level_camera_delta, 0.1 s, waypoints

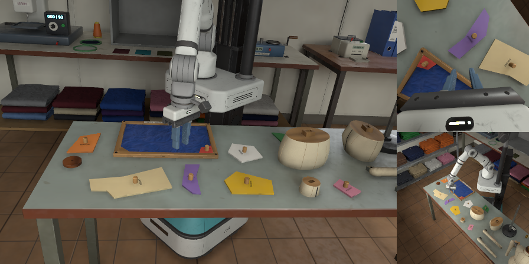R -18 472 857, 0 100 0, -64 0 -77, 30. Base. Camera 1294, 3 45 89, 100 -7 0

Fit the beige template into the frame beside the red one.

R470494477500518500500 B500500499
